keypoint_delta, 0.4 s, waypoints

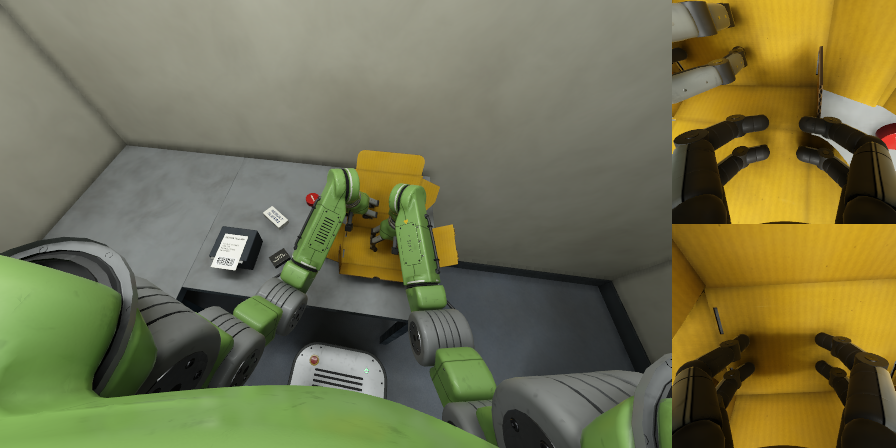R 177 731 371, 0 100 1, -99 0 16, 73, tips 19 -46 147, 18 43 147, -18 46 147, -18 -44 146. L 79 667 471, 25 90 35, -95 17 24, 29, tips 18 22 129, 18 -23 130, -18 -23 130, -18 22 130. Base. Head 10 58. Camera 748, 0 85 53, 100 0 0

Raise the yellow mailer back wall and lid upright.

R502511499495501498504501497t500501500i500499501m500500499r500504501 L491523450500489527509488524t500501501i500500500m500499500r500502501 B500500500 E495497
